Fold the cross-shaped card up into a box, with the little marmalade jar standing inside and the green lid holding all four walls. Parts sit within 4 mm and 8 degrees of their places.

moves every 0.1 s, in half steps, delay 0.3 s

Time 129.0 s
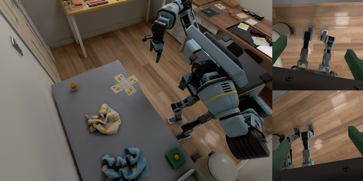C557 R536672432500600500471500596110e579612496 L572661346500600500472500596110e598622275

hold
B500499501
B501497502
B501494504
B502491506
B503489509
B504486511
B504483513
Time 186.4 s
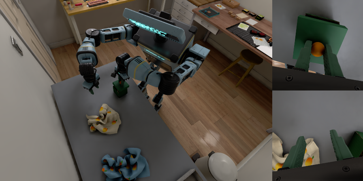C557 R435705378500600500543500591047e429655455 L478707397490599492438500579023e546648355

L492500494504500495500
L494504495507500490500
L495508496512500484500
L497514498510500487500
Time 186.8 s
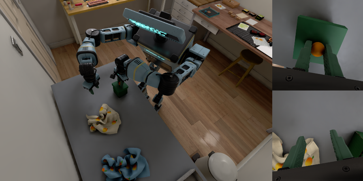C557 R435705378500600500543500591047e429655455 L476708396490599494438499579023e545649355

L500518500503500492500
R500500500 L503520500
L503520500
L502518501
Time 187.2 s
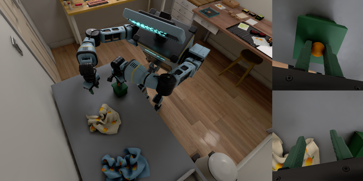C557 R435705378500600500543500590047e429655455 L476710395499600500438499579023e544652356

L502514501
hold
hold
hold
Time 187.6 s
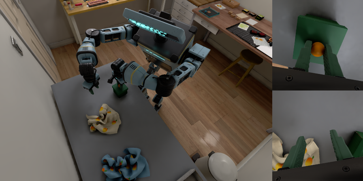C557 R435705378500600500543500591047e429655455 L476714395499600499438500579023e543654356

L500502500
L500498500501500498527
hold
hold
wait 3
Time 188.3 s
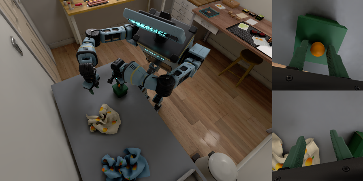C557 R435705378500600500543500591047e429655455 L476713395500600500438500579049e543654356

L500496500500500500530
L500488500
L500476500e503482500
L500452500e506470502
L500432500e508462503
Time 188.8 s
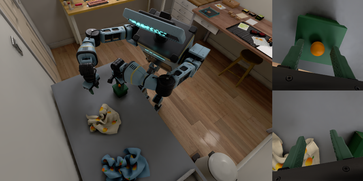C557 R435705378500600500543500591047e429655455 L476713395500600500438500579058e543654357

L500424500e505462506
L500426500e504464508
L500444500e505472506
L498466499e504480505
